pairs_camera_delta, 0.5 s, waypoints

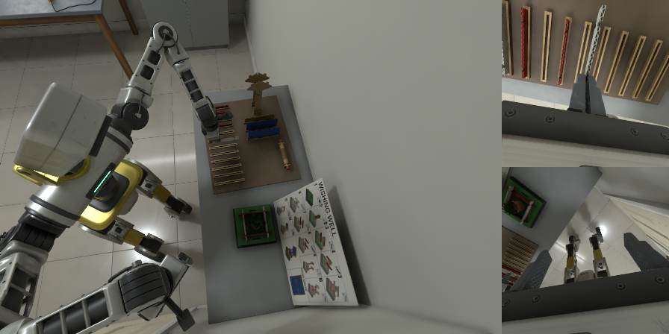R -185 281 605, -4 40 92, -50 78 -37, 110. L -150 -128 1151, 11 36 93, 19 91 -38, 3. Base. Camera 1123, 4 -40 -92

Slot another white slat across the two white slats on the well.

R: position x=+0 y=+0 z=+0 | L: position x=+67 y=+160 z=-113 rotation rx=-0.1 ry=+0.4 rz=+1.0 grip=-3 | base forward=+0 left=+0 turn_left=+0.0
